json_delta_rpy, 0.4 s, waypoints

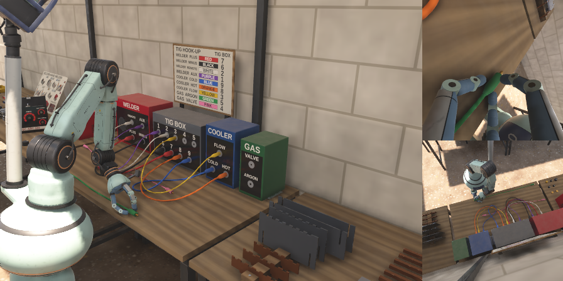R 229 -63 21, 0 -75 -66, -86 -34 38, 31, tips 0 -22 146, 21 12 146, -21 12 146. Base. Camera -507 -1253 782, 66 67 -33, 71 -70 1

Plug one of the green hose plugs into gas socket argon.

{"arm": {"position": {"x": -2.0, "y": -4.6, "z": -8.4}, "rotation": {"roll": -0.4, "pitch": 0.4, "yaw": 0.1}, "grip": 0.01, "thumb": {"thumb_x": 0.0, "thumb_y": 16.0, "thumb_z": -5.9}, "index": {"index_x": -20.5, "index_y": -11.7, "index_z": -10.5}, "middle": {"middle_x": 20.7, "middle_y": -12.2, "middle_z": -10.1}}, "base": {"forward": -0.1, "left": 0.6, "turn_left": 0.0}}
